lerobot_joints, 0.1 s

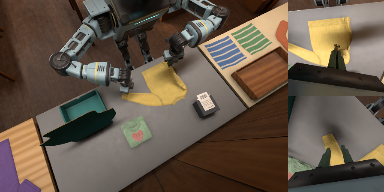R joints 124 62 -104 122 87 -80 13, 427 -281 68, 0 1 -100, -74 67 1, 34. L joints 126 19 -87 106 97 -93 70, 437 28 170, 0 -1 -100, 30 95 -1, 3. Torso joints 372. Base. Camera 783 -379 956, -28 18 -94, 49 87 2
{"right_j1.pos": 123.9, "right_j2.pos": 61.9, "right_j3.pos": -103.8, "right_j4.pos": 122.5, "right_j5.pos": 86.7, "right_j6.pos": -80.0, "right_j7.pos": 12.7, "right_grip.pos": 31, "left_j1.pos": 125.7, "left_j2.pos": 19.5, "left_j3.pos": -87.1, "left_j4.pos": 106.4, "left_j5.pos": 96.8, "left_j6.pos": -92.6, "left_j7.pos": 69.8, "left_grip.pos": 3, "t1.pos": 371.7, "forward.pos": 0.0, "left.pos": 0.0, "turn_left.pos": 0.0}

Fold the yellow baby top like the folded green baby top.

{"right_j1.pos": 124.0, "right_j2.pos": 63.5, "right_j3.pos": -105.6, "right_j4.pos": 121.3, "right_j5.pos": 85.9, "right_j6.pos": -78.6, "right_j7.pos": 7.2, "right_grip.pos": 31, "left_j1.pos": 125.3, "left_j2.pos": 15.7, "left_j3.pos": -87.8, "left_j4.pos": 103.8, "left_j5.pos": 96.0, "left_j6.pos": -91.7, "left_j7.pos": 74.3, "left_grip.pos": 0, "t1.pos": 369.9, "forward.pos": 0.0, "left.pos": 0.0, "turn_left.pos": 0.0}
